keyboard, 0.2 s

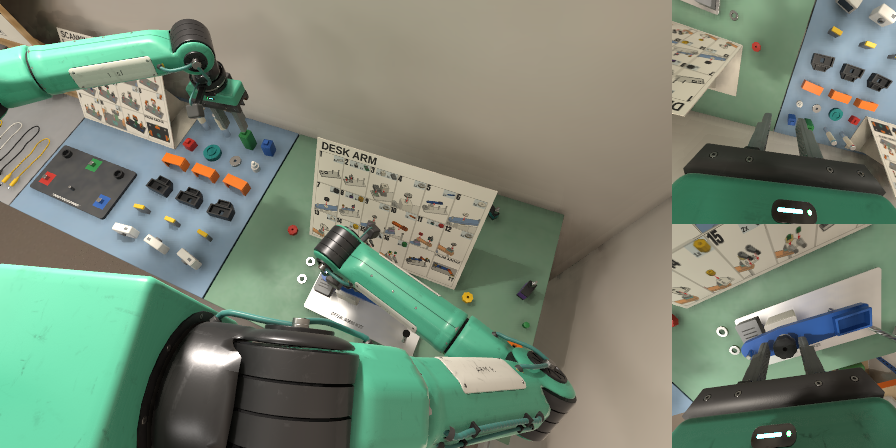R -68 855 253, 0 100 0, 82 0 -58, 43. L -310 647 572, 0 100 0, -95 0 30, 37. Base. Camera 968, -10 90 42, 99 11 0

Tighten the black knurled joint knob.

R> d1 q22
